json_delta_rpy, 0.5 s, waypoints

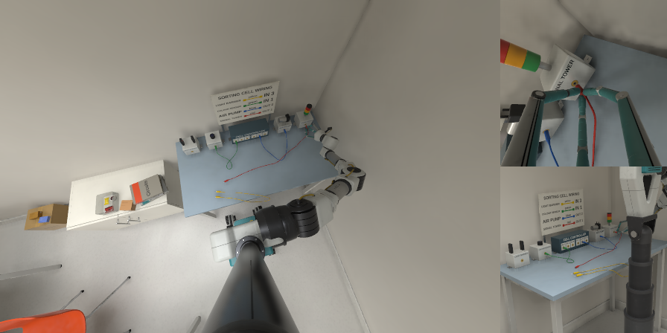R 635 -670 45, 80 2 -60, -60 -1 -80, 7, tips 0 -14 200, 7 1 198, -8 1 198. Base. Camera 29 -28 1180, 35 -9 -93, -27 -96 -1

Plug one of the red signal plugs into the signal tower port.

{"arm": {"position": {"x": 18.9, "y": 3.6, "z": 5.1}, "rotation": {"roll": 0.1, "pitch": -0.1, "yaw": 0.2}, "grip": 0.03, "thumb": {"thumb_x": 0.0, "thumb_y": 0.9, "thumb_z": -0.7}, "index": {"index_x": -13.8, "index_y": -2.6, "index_z": -5.3}, "middle": {"middle_x": 14.1, "middle_y": -1.1, "middle_z": -4.5}}, "base": {"forward": 0.0, "left": 0.1, "turn_left": 0.0}}
